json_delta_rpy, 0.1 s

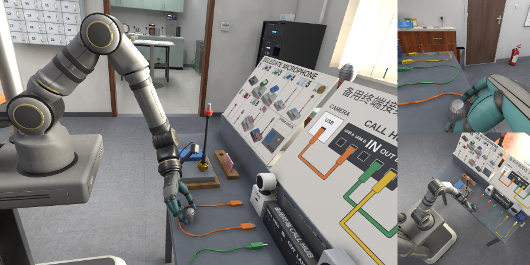R 437 -195 820, 56 -39 -73, -58 -81 -1, 25, tips 13 14 105, 13 65 106, 5 36 62. Base. Camera 331 -649 1266, 22 88 -42, 98 -20 8

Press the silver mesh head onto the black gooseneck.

{"arm": {"grip": 0.22, "thumb": {"thumb_x": 0.0, "thumb_y": 2.0, "thumb_z": 0.0}, "index": {"index_x": 0.0, "index_y": -2.0, "index_z": 0.0}}}
